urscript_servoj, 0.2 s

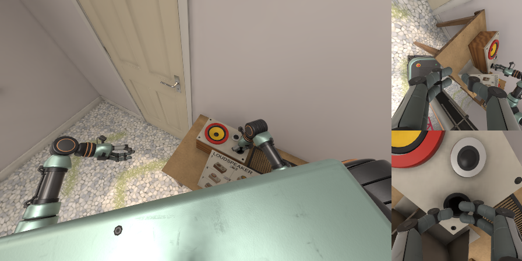R joints -12 24 108 23 -95 89, 359 -338 947, 0 0 -100, 14 -99 0, 9, tips 0 -15 128, 12 12 130, -12 12 129. L joints -3 38 102 79 -88 108, 415 254 1058, 4 -67 -74, 14 -73 66, 17, tips 0 17 145, 12 -16 147, -12 -17 147. Torso joints 924. Base. Camera 118 -14 1670, 50 -11 -86, -21 -98 0
servoj([-0.2020, 0.4142, 1.8896, 0.4091, -1.6557, 1.5577]) # right
rq_move(236) # right
set_thumb([0.000, -0.015, 0.128]) # right
set_index([0.012, 0.012, 0.130]) # right
set_middle([-0.012, 0.012, 0.129]) # right
servoj([-0.0511, 0.6563, 1.7871, 1.3741, -1.5278, 1.8931]) # left
rq_move(221) # left
set_thumb([0.000, 0.017, 0.145]) # left
set_index([0.012, -0.016, 0.147]) # left
set_middle([-0.012, -0.017, 0.147]) # left
set_torso([0.924])
set_base([0.000, 0.000, 0.0000])

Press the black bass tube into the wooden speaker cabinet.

servoj([-0.2021, 0.3965, 1.8539, 0.3916, -1.6245, 1.5390]) # right
rq_move(230) # right
set_thumb([0.000, -0.015, 0.129]) # right
set_index([0.012, 0.014, 0.131]) # right
set_middle([-0.012, 0.014, 0.130]) # right
rq_move(222) # left
set_thumb([0.000, 0.018, 0.145]) # left
set_middle([-0.012, -0.016, 0.147]) # left
set_base([0.000, 0.000, -0.0001])
